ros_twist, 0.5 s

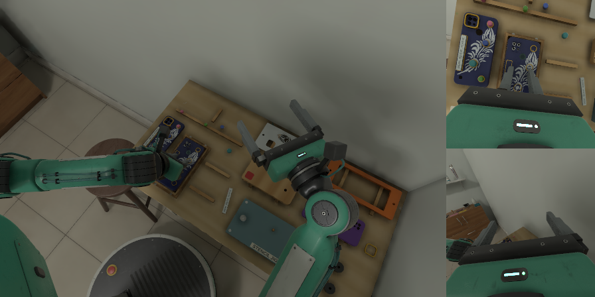R 585 117 347, 14 99 -7, 99 -15 -4, 110. L 408 266 41, 46 21 -86, 42 -91 1, 31. Base. Camera 365 -61 804, 21 34 -91, 84 -55 -1

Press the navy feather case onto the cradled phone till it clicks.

right_twist: {linear: {x: 0.000, y: 0.000, z: 0.000}, angular: {x: 0.00, y: 0.00, z: 0.00}}
right_gripper: {position: 0.110}
left_twist: {linear: {x: 0.001, y: 0.001, z: -0.012}, angular: {x: 0.00, y: 0.00, z: 0.00}}
left_gripper: {position: 0.015}
cmd_vel: {linear: {x: 0.000, y: 0.000}, angular: {z: 0.000}}
